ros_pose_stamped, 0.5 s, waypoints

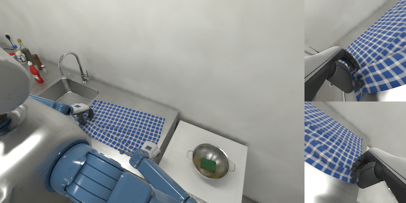R 455 -205 79, 3 0 -100, 100 0 3, 0, tips 23 65 171, 32 86 176, 9 85 175, -14 58 86, -30 57 77. L 506 350 82, 2 0 -100, -100 0 -2, 48, tips 21 -32 176, 34 -101 178, 9 -101 178, -14 -57 94, -30 -56 85. Camera -10 -437 1149, 63 29 -72, 45 -89 3
right_pose: {position: {x: 0.4551, y: -0.2047, z: 0.0792}, orientation: {x: 0.707, y: 0.707, z: 0.013, w: 0.011}}
right_gripper: {position: 0.0000}
right_thumb: {thumb_x: 0.0231, thumb_y: 0.0648, thumb_z: 0.1707}
right_index: {index_x: 0.0324, index_y: 0.0856, index_z: 0.1761}
right_middle: {middle_x: 0.0088, middle_y: 0.0845, middle_z: 0.1745}
right_ring: {ring_x: -0.0137, ring_y: 0.0581, ring_z: 0.0855}
right_little: {little_x: -0.0297, little_y: 0.0574, little_z: 0.0772}
left_pose: {position: {x: 0.5060, y: 0.3501, z: 0.0821}, orientation: {x: -0.708, y: 0.706, z: -0.007, w: 0.005}}
left_gripper: {position: 0.0476}
left_thumb: {thumb_x: 0.0209, thumb_y: -0.0316, thumb_z: 0.1763}
left_index: {index_x: 0.0336, index_y: -0.1006, index_z: 0.1779}
left_middle: {middle_x: 0.0093, middle_y: -0.1006, middle_z: 0.1777}
left_ring: {ring_x: -0.0140, ring_y: -0.0567, ring_z: 0.0939}
left_little: {little_x: -0.0304, little_y: -0.0556, little_z: 0.0846}

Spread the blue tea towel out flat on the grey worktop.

right_pose: {position: {x: 0.4404, y: -0.2057, z: 0.0792}, orientation: {x: 0.707, y: 0.707, z: 0.013, w: 0.011}}
right_gripper: {position: 0.0142}
right_thumb: {thumb_x: 0.0216, thumb_y: 0.0524, thumb_z: 0.1755}
right_index: {index_x: 0.0337, index_y: 0.0885, index_z: 0.1775}
right_middle: {middle_x: 0.0088, middle_y: 0.0880, middle_z: 0.1774}
right_ring: {ring_x: -0.0145, ring_y: 0.0593, ring_z: 0.0826}
right_little: {little_x: -0.0304, little_y: 0.0580, little_z: 0.0749}
left_pose: {position: {x: 0.4816, y: 0.3477, z: 0.0780}, orientation: {x: -0.708, y: 0.706, z: -0.009, w: 0.006}}
left_gripper: {position: 0.0500}
left_thumb: {thumb_x: 0.0219, thumb_y: -0.0293, thumb_z: 0.1773}
left_index: {index_x: 0.0336, index_y: -0.1013, index_z: 0.1779}
left_middle: {middle_x: 0.0090, middle_y: -0.1006, middle_z: 0.1776}
left_ring: {ring_x: -0.0140, ring_y: -0.0567, ring_z: 0.0940}
left_little: {little_x: -0.0294, little_y: -0.0554, little_z: 0.0845}
